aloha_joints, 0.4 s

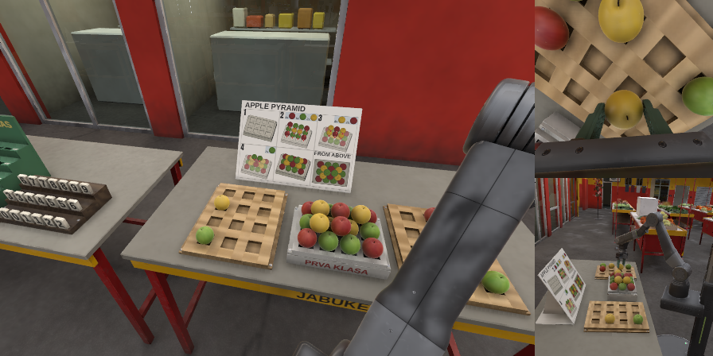R joints 12 44 74 13 65 5, 585 -128 51, -1 21 -98, -38 -90 -19, 55. Torso joints 439. Base. Camera -95 48 627, 67 46 -59, 56 -83 0
[0.202, 0.760, 1.296, 0.220, 1.143, 0.094, 0.50, 0.439, 0.000, 0.000, 0.000]

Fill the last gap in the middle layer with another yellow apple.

[0.063, 0.579, 1.438, 0.166, 1.143, 0.254, 0.47, 0.439, 0.000, 0.000, 0.000]
